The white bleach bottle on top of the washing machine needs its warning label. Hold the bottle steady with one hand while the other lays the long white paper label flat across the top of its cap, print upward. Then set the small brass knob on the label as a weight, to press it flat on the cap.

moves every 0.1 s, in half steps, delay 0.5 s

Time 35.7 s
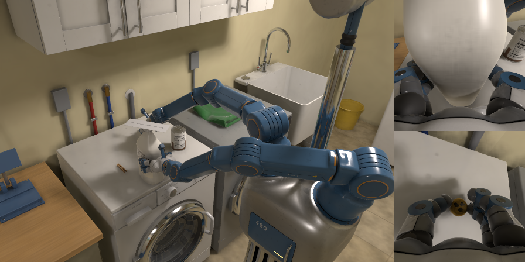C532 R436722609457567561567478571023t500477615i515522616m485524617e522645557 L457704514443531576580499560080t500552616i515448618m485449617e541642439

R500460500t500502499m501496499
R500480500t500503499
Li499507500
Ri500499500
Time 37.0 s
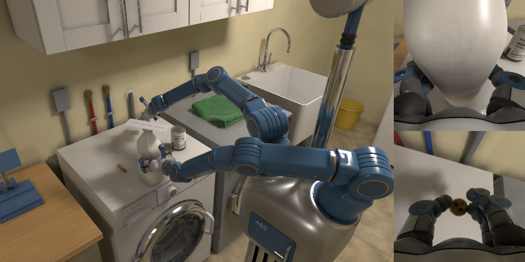C532 R436703606456567560566478572022t500478616i515520616m484524618e526629558 L457704514443531576580500560080t500552616i515448618m485449617e541642439

R513422427498492498500e519414469
R513420427500492498500e516414461
R513420427500490500500e518418457
R513422427498490500500
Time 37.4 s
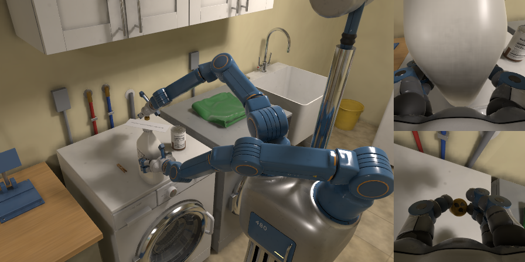C532 R438690594453566558562478575021t500478615i515519616m484524618e530617558 L457704514443531576580500560080t500552616i515448618m485449617e541642439

R511422426498492500500
R513426421500492500500
R515434415500490500500
R516446409500490498500
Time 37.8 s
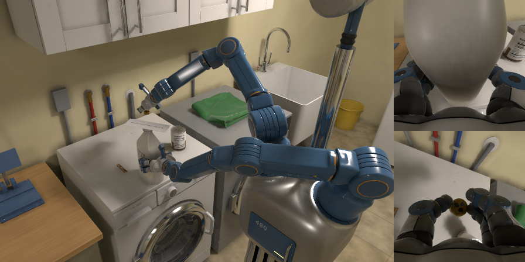C532 R442670576449567554557478580021t500478615i515519616m484524618e536595549 L457704514443531576580500560080t500552616i515448618m485449617e541642439

R516458403500490498500e517448435
R516472397500490500500e518468459
R518484397498490500500e513484481
R518496399498490500500e504490488
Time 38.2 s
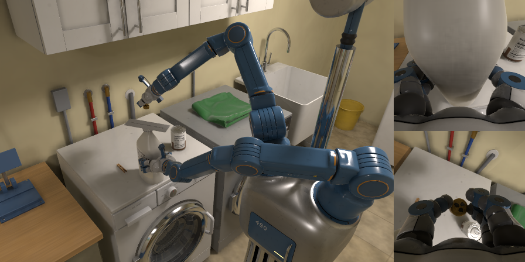C532 R444656561446566551552479583021t500478615i515519616m484524618e539582540 L457704514443531576580500560080t500552616i515448618m485449617e541642439

R516504405500492500500e493494486
R511506426500494500500
R508504452
R505502478
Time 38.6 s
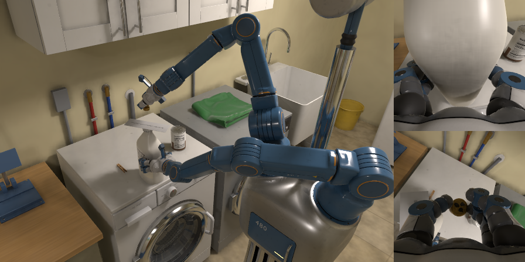C532 R449648537442567546544478587021t500478615i515519616m484524618e544570526 L457704514443531576580500560080t500552616i515448618m485449617e541642439

R502500494500498500500
hold
hold
R498510500
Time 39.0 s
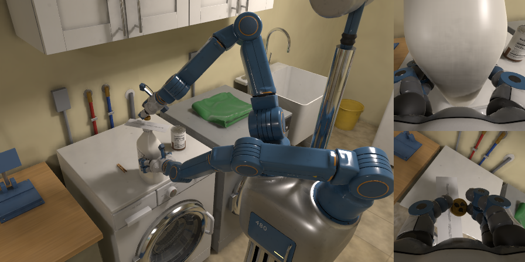C532 R452649521440567544541478589021t500478615i515519616m484524618e542569523 L457704514443531576580500560080t500552616i515448618m485449617e541642439

R498518498t500503499m503493497
R498520498
R500516500
R502514500
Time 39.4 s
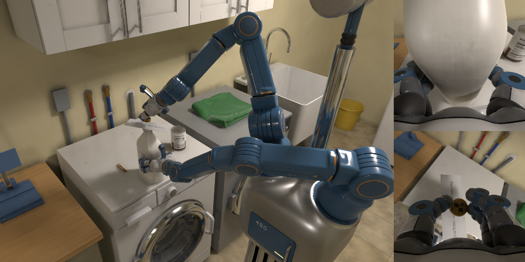C532 R452649521439567543540478589021t500478615i515519616m484524618e542569523 L457704514443531576580500560080t500552616i515448618m485449617e541642439

R502512500
hold
hold
Rm500494498
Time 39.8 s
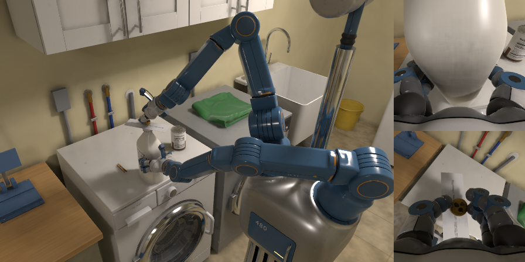C532 R451653520439567544540478589021t500478616i515519616m485524618e539567518 L457704514443531576580500560080t500552616i515448618m485449617e541642439

hold
Rt500503499m500495498
Rt500501500m500498499
Rt500499500i500501500m500501500
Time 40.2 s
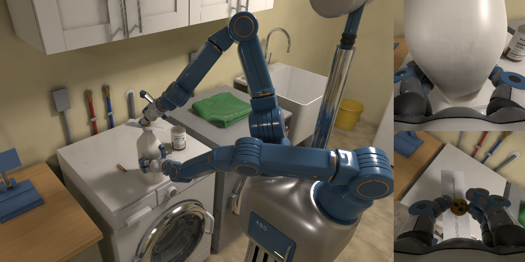C532 R452655520439567543540478589021t500478616i515519616m486524617e538566515 L457704514443531576580500560080t500552616i515448618m485449617e541642439

Rt500498500i500502500m500501500
Rt500498500i500503500m500502500
Rt500497500i500503500m500502500
Rt500493500i500507501m500506500
Rt500489500i500511501m499509500
Rt500491500i500511501m499507500
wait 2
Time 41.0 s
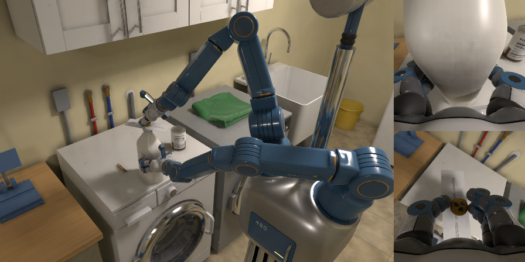C532 R452655520439567543540478589025t500476616i515521616m486526618e538566516 L457704514443531576580500560080t500552616i515448618m485449617e541642439

hold
R500498500 Lt500495500i500505500m499504500
R508488494 Lt500498500i500502500m500501500
R518474487t500497500i500503500m500502500 Lt500501500i500499500m500499500
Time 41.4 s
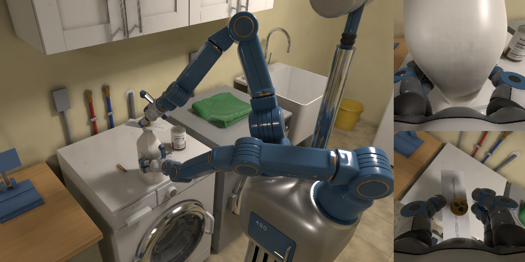C532 R452655520439567543540478589044t500466616i515531617m485533618e538566515 L457704514443531576580500560080t500552616i515448618m485449617e541642439

R533456479t500492500i500509500m500508500 Lt500501500m500498500
R545440470t500488500i500512500m500511500 Lt500502500i500498500m500498500
R555434464 Lt500502500i500497500m500497500
R558438458t500494500e542524546 L502498498t500507500i500494500m500494500
R558444458e531520535 L510496488t500511500i500489500m500490500
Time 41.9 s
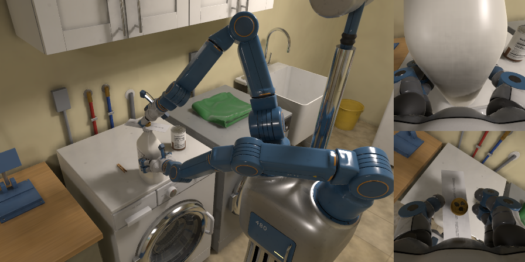C532 R452654519439567543540478589046t500465616i515533617m485534618e539567518 L457704514443531576580499560081t500552616i515448617m485449617e541642439

R554450460e523514523 L519496475t500511500i500491500m500489500
R541462470 L532492457t500508500i500493500m500491500
R527476479 L544490438t500505500
R512488490 L541490424
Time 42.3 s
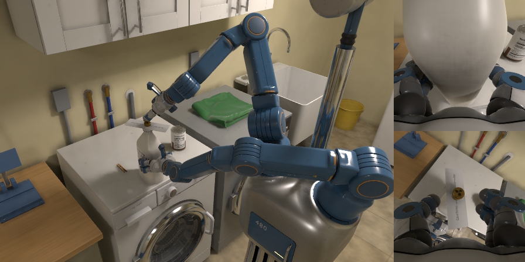C532 R463640512439567543540479589066t500455616i515543617m485543618e552574534 L457704514443531576580500560086t500554616i515445617m485446617e541641439

R504496496 L533490419
L519492417
R500500500 L507492424
L502494440
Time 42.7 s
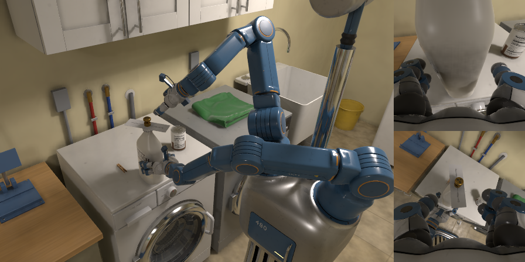C532 R473631505439567543540479589069t500453616i515545617m485545618e556576537 L462703509443531576580500560106t500565616i515436618m485436618e540636433

L500496462
L499498482
hold
hold
